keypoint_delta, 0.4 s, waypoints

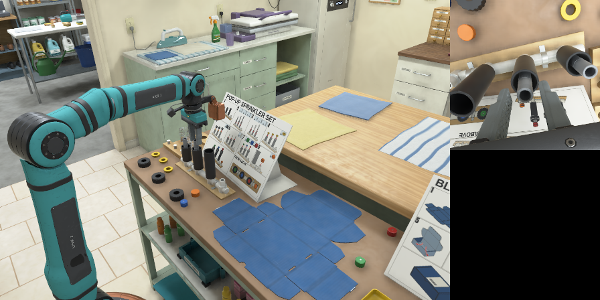R -141 630 1205, 0 100 0, -61 0 79, 35. Base. Camera 793, -2 49 87, 100 4 0

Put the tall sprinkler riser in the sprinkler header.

R472444545 B500500500
